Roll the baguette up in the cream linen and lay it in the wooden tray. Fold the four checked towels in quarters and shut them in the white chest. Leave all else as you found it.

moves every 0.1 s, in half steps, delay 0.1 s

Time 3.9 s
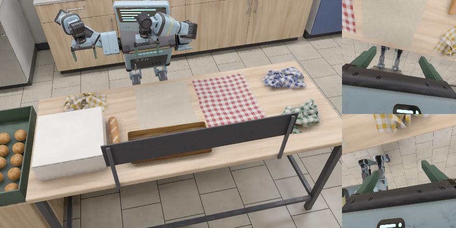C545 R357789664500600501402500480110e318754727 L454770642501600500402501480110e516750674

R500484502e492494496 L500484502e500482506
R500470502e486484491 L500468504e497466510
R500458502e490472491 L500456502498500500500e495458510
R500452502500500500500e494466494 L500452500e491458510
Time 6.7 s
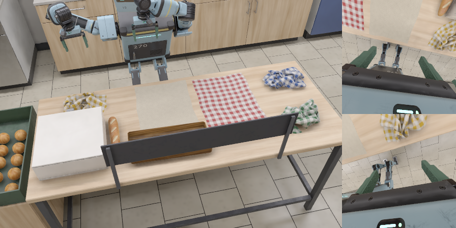C545 R350765654514599494402513488110e308741720 L455742642501600500402501480110e513723679

R475534445495512482500e480562467
R477542437495512482500e482570459
R482548429497510482500e489568449
R490552423497508484500e495568442
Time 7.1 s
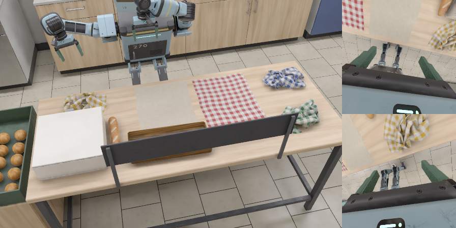C545 R346772644525596490403525495110e304755712 L454742642501600500402501480110e513723679

R502558418499508486500e502568434
R515560415499506488500
R527562411501504490500e518562421 Le500500500
R539562410500502494500e527554417
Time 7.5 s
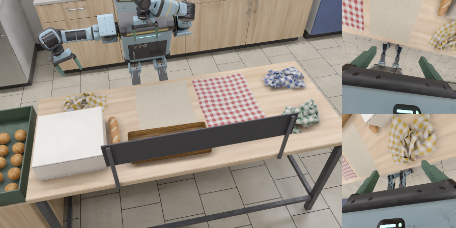C545 R347787624537592487407537500110e304770698 L454742642501600500402501480110e513723679

R553560405500500498500e537546410
R565558407502498502500e545536410
R573548414500496506500e551524415
R579540418497496510500e557512417
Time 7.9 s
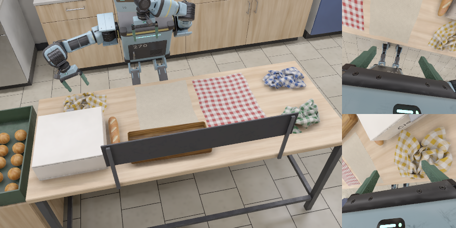C545 R357798607538592489407538500110e312780679 L454742642501600500402501480110e513723679

R584534422495494514500e562502419
R584524428493494518500e568494422
R586516435491494520500e572486426
R581508440491494522500e569480440
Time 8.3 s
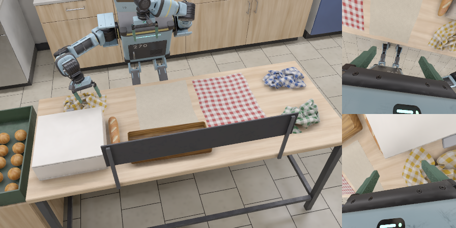C545 R375805590529595488404528495110e326781660 L454742642501600500402501480110e513723679

R577500446489494523500e571472444
R571494450487494523500e569472454
R563488455485494523500e564468461
R556482461485494523500e560466469
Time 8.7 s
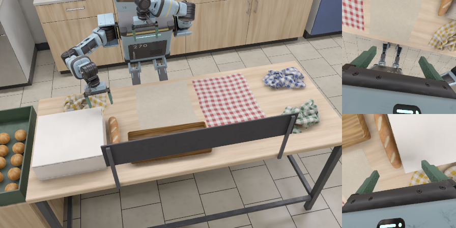C545 R394805576511597480401508488110e341776648 L454742642501600500402501480110e513723679

R548480467485496521500e553468475
R542478472485498517500e545472482
R535478478487498515500e541476486
R529480482487496513500e533478490
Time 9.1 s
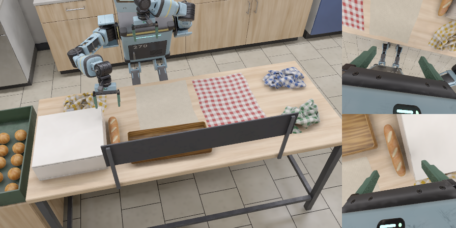C545 R404801569497595469401492485110e354769642 L454742642501600500402501480110e512723679

R521488485491498512500e529484492
R515488489494498508500e516486497
R508494494496500504500
hold
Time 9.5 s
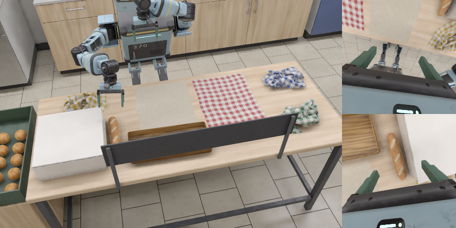C545 R408798566490593464403483484110e360765640 L455743642501600501402501480110e513723679

hold
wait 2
L500500500
L498500500500500502500
L494502502502500506500
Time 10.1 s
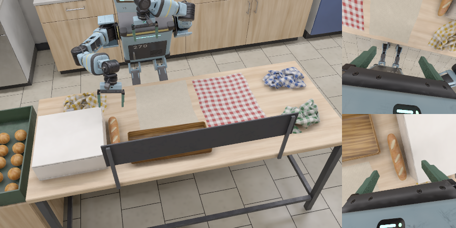C545 R408798566490592463403483484110e360764640 L454742642501600500402501480110e512723679

L490504501501500510500
L486504501503500512500e512500499
L482504503505500516500e514500499
L476502505505498520500e516504497
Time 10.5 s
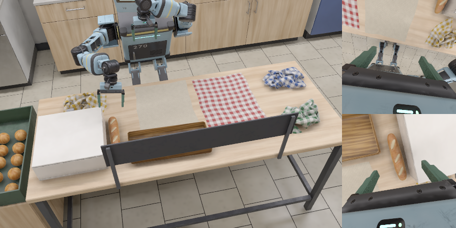C545 R408798566490592463403483484110e360764640 L452743642494600502402495480110e514724678

L472502506507498524500e518510495
L470500508510496529500e522512495
L467498510512494533500e524514493
L465490512514494535500e526514493
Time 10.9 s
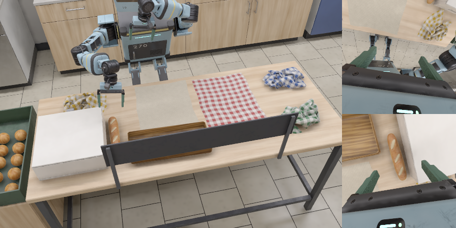C545 R408798566490592463403483484110e360764640 L447743643479598506404481478110e518725677

L463484514516494539500e528516494
L461480514520492541500e530518494
L463472514522488543500e532520494
L465462514526486545500e538522496
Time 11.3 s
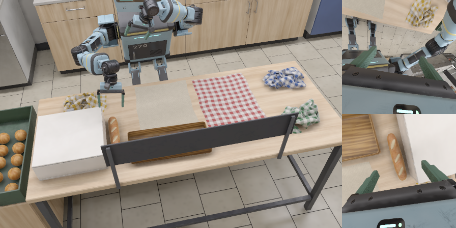C545 R408798566490592463403483484110e360764640 L439741646453587515414459470110e524729676

L469454512529484548500e538524496
L475444509533484548500e538526496
L482436503539482550500e538528496
L490430495543480550500e542532498
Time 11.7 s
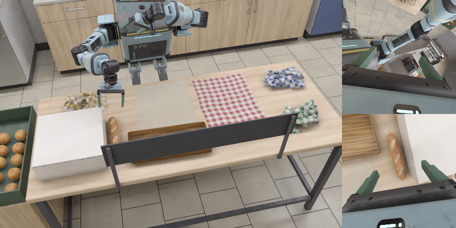C545 R408798566490592463403483484110e360764640 L432730649422558524439440448110e532733675

L501428488547478551500e542534498
L513424479549476549500e544532502
L524426467554476547500e544530506
L534430456558476547500e544536506
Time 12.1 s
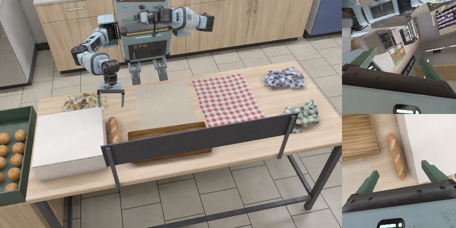C545 R408798566490592463403483484110e360764640 L431715647404516523472447420110e541740675

L547438442564474548500e544538506
L558448433566474546500e544536510
R500500500 L568464424570474544500e543538512
L575482418572474542500e541542512
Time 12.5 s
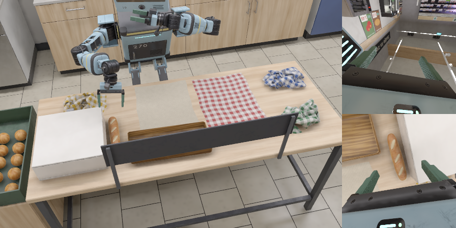C545 R408798566490592463403483484110e360764640 L441701635403476501502486401110e550747677

L581500414572474540500e543538518
L585522412574474538500
L585544414574476534500
L586564421576476532500
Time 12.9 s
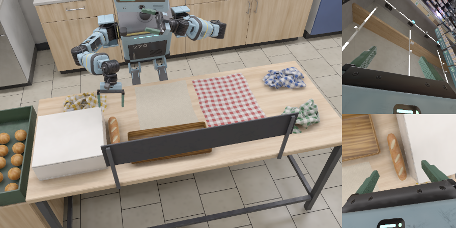C545 R408798566490592463403483484110e360764640 L458700616417458464517544412110e560755681

L586584431576476530500e537530526
L583602442577476526500e535534526
L578616456577476524500e531530526
L572628472577476520500e531530528
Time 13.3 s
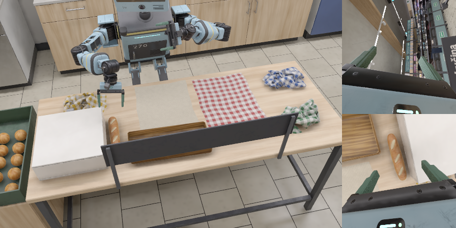C545 R408798566490592463403483484110e360764640 L477718600435473429514588455110e568763686

L569634490575478518500e528526530
L566640508575478516500e530526534
L563636525573478512500e528518536
L558638539572480510500e526516535
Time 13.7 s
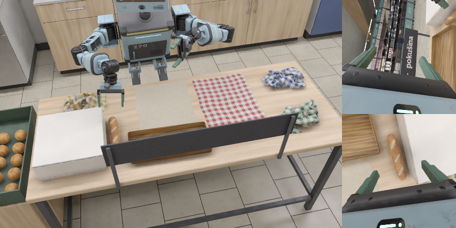C545 R408797566490592463403483484110e360764640 L493747598450511414502599512110e574769693

L553630555570482508500e524514535
L546626567566484506500e522520533
L542610576562486503500e518514531
L537600584560486499500e516512529
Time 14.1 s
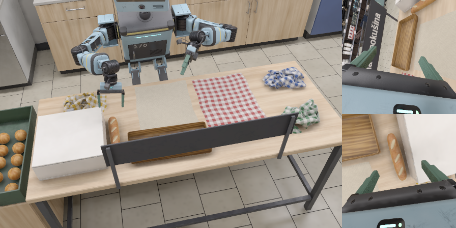C545 R408798566490592463403483484110e360764640 L504776609459552425492580560110e580773701

L535586588556488499500e514510529
L531576590552490497500e514510529
L529564588548492497500e513508527
L525554586544494496500e511508525
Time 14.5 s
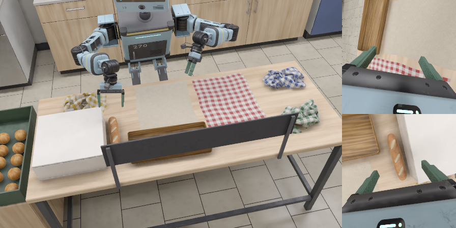C545 R408798566490592463403483484110e360764640 L512794625465577446485552584110e584776708

L524544579540494494500
L522536573536496494500
L518528567532498496500
L515522559526498495500
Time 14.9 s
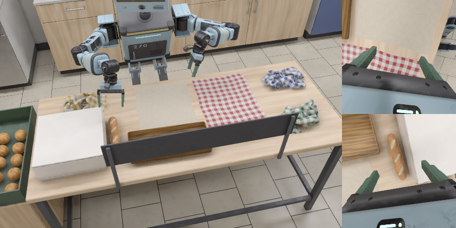C545 R408798566490592463403483484110e360764640 L517805644470591472482524595110e586777713

L513516549522498495500
L512512541518498497500
L508508530514500497500
L505506520510500499500
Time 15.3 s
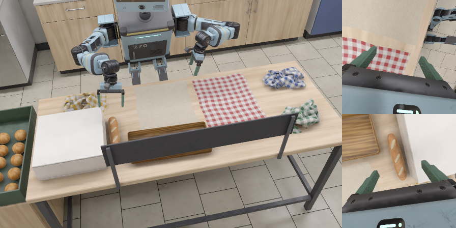C545 R408798566490592463403483484110e360764640 L521810657474596491481504598110e587777717

L501502510
hold
hold
R500512498506500500493
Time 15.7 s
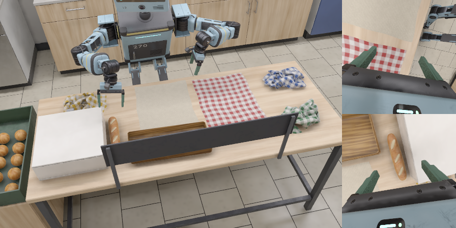C545 R408798566490592463403483484110e360764640 L522811660474596495481500598110e588778718

R500526496512498503485
R503544490514498503500
R505556486514500503477
R505568484514500501500
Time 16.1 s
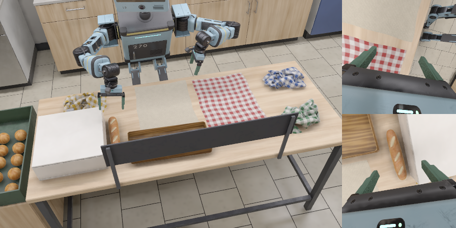C545 R409803565489595470403483482108e364766639 L522810660474596495481500598110e588778718

R505572484514500501487
R503568488512500503500
R503558490512500503500
R501550490
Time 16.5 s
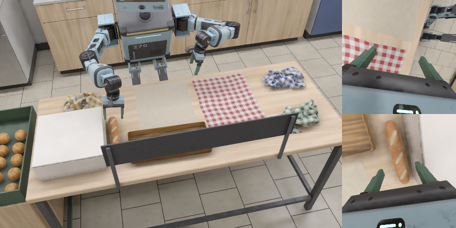C545 R409818562488597480403484481080e372772637 L522810660474596495481500598110e588778718

R498548492
R496544492
R494542492 L500500500
R494542492
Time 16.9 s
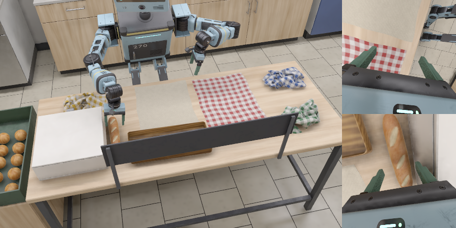C545 R409828561487598484403484480080e376777636 L522810660474596495481500598110e588778718

R494540492
R494534494
R494528496
R494520496
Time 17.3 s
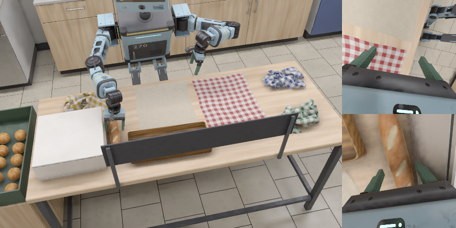C545 R408837559487598484403484480080e378782636 L522810660474596495481500598110e588778718

R496512498
R498506500
hold
hold
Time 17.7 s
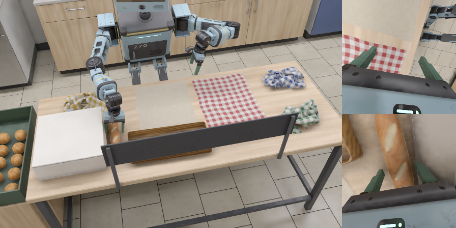C545 R407841559487598483403484480080e378783636 L522810660474596495481500598110e588778718

R498502500500500500497
hold
R500502500500500500497
hold
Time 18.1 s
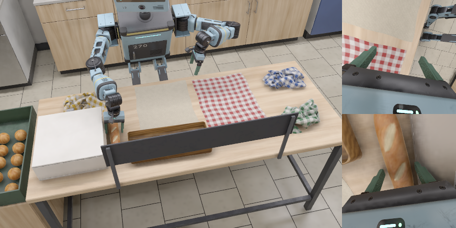C545 R407841559487598483403484480074e378783636 L522810660474596495481500598110e588778718

R502500500500500500497
hold
R500498500500500500497
hold
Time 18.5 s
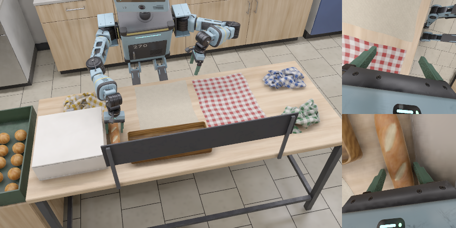C545 R407841559487598483403484480071e378783636 L522810660474596495481500598110e588778718

R500500500500500500497
hold
R500500500500500500497
R500500500
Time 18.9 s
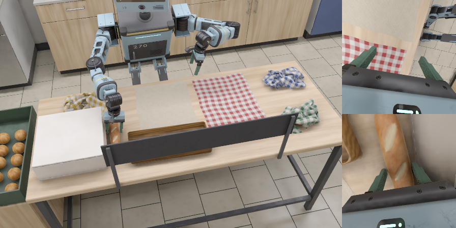C545 R407841559487598483403484480062e378783636 L522810660474596495481500598110e588778718

R500500500500500500497
hold
R500500500500500500497
hold
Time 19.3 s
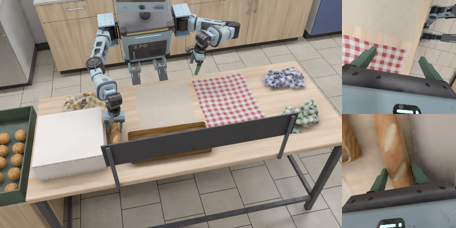C545 R407841559487598483403484480059e378783636 L522810660474596495481500598110e588778718

hold
R500500500500500500497
hold
hold
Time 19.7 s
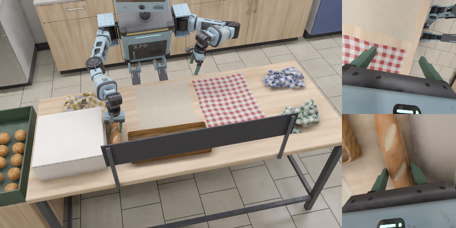C545 R407841559487598483403484480056e378783636 L522810660474596495481500598110e588778718

R500502500500500498497
hold
hold
R504488504e496486498
R507472510500500500497
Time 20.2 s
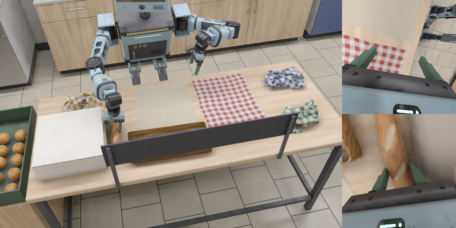C545 R407841559488598483403484480054e378783636 L522810660474596495481500598110e588778718

R513452515500500500500
R515444519
R513448517500500500497
R509464513
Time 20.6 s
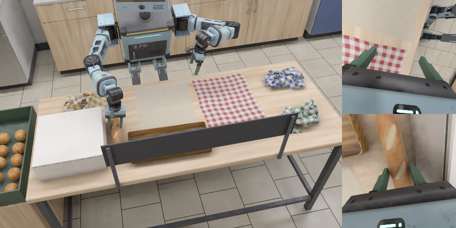C545 R409834561487598483403484480052e375778636 L522810660474596495481500598110e588777718

R506482506
hold
hold
R504500506500490500500
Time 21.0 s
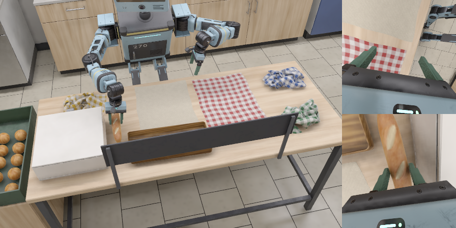C545 R411827563487598483403484480050e374776637 L522811660474596495481500598110e588777718

R507498514500482500497
R511498527500480500496
R518498537502480500508
R522498545502480500500
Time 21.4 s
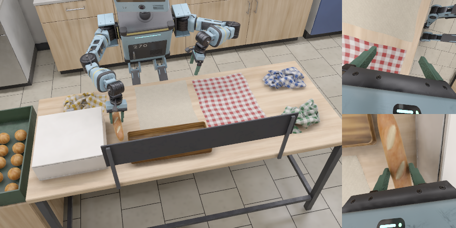C545 R412827566489598482406484470049e370777637 L522810660474596495481500598110e588777718

R525498551500480500508
R527500556500480500500e472498506
R529500556502480500500
R531498552502478500500
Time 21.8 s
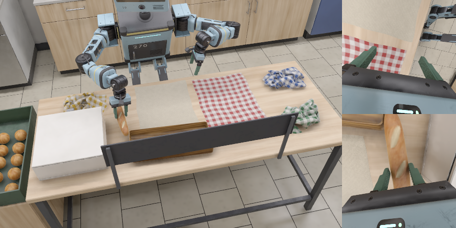C545 R417826577492598480411484457048e363777639 L522810660474596495481500598110e588777718

R530498546502478500500
R530500540500476498500
R532500538500474498500
R534500536500474498500
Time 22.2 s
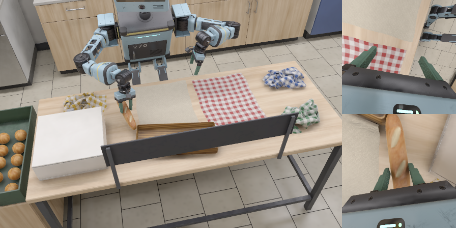C545 R424826587495598480420484442048e360778640 L522810660474596495481500598110e588777718

R536500534500474498500
R538502532500474498500
R540502532500472498500e510496497
R540500532500472500500
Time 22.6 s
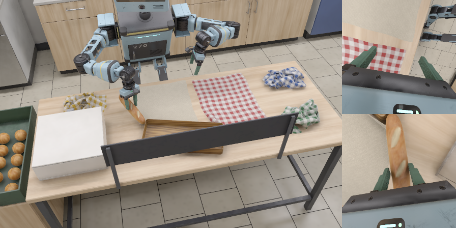C545 R432826595501598479432485428048e361779639 L522810660474596495481500598110e588777718

R542500532500474500500
R544502534500474498500
R544502532500474498500
R542502530500474498500
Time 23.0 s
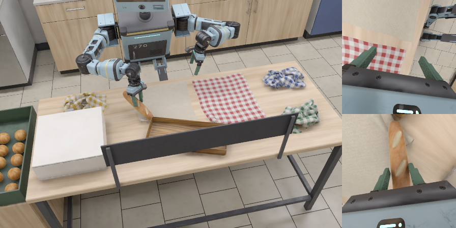C545 R440827601505598480446485417048e364779638 L522810660474596495481500598110e588777718

R544504530498474498500
R544504530498474498500
R542504532500474498500
R542504532500472498500e524498495
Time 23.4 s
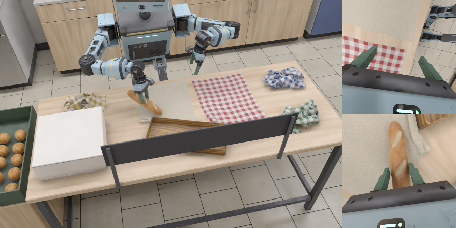C545 R450827609511597481466485407048e369780637 L522810660474596495481500598110e588777718

R542504532500472498500
R538504530500474500500
R538504530498474498500
R536504532498474498500
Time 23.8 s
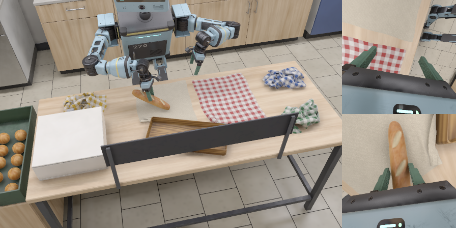C545 R459828615515597484486486402048e374780637 L522810660474596495481500598110e588778718

R536506534500474498500
R534514534500476498500
R534522534500478498500
R530526530500480498500
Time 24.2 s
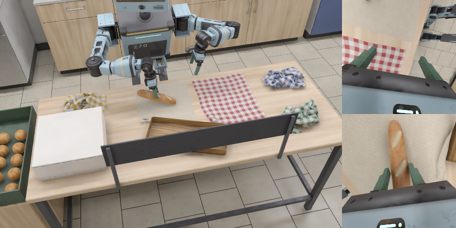C545 R467830623520597486505485401048e379782636 L522810660474596495481500598110e588778718

R523526525498482498500
R511524515498488498500
R504522504
R500518500e500502500
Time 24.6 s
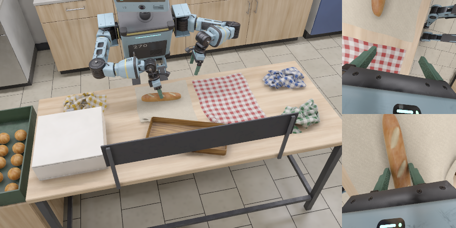C545 R472836628523597488517484403048e382786637 L522810660474596495481500598110e588778718

R498516500
R498514498
R498514498
hold
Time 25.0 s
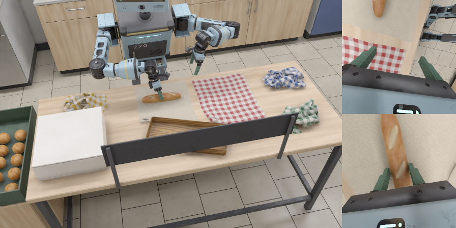C545 R472838628524596488517484403048e381786637 L522810660474596495481500598110e588778718

hold
hold
hold
hold
R500506500502500502510
